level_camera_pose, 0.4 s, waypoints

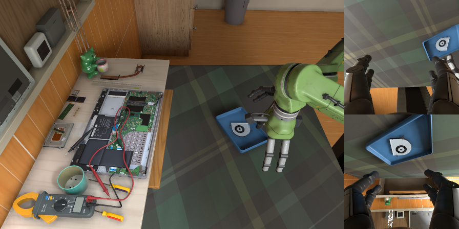R 303 730 646, -72 70 2, -3 0 -100, 99, tips 18 -57 146, 18 58 147, -18 58 147, -18 -58 147. L 263 626 407, 0 100 0, 10 0 100, 126, tips 18 74 147, 18 -74 147, -18 -74 147, -18 74 147. Camera 870, -2 76 65, 100 3 0
R576682412428570502497500400099t500500500i500500500m500500500r500500500 L566657352500600500510500600126t500500500i500500500m500500500r500500500

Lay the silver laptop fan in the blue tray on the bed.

done
